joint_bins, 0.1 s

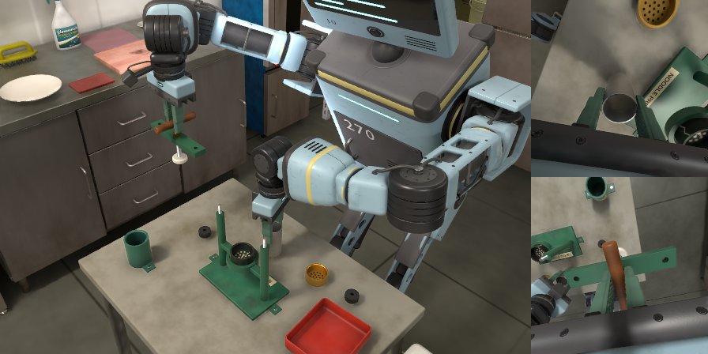R joints 143 42 -92 89 -72 105 -131, 531 -250 295, 0 -1 -100, 0 -100 1, 16. L joints 123 9 -100 97 -87 81 18, 446 -25 73, 0 1 -100, 94 34 1, 41. Torso joints 382. Base. Camera 1035 571 857, -55 -58 -60, -73 69 0

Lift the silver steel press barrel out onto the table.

128 128 128 128 128 128 128 2 127 128 127 128 127 127 128 73 128 128 128 128
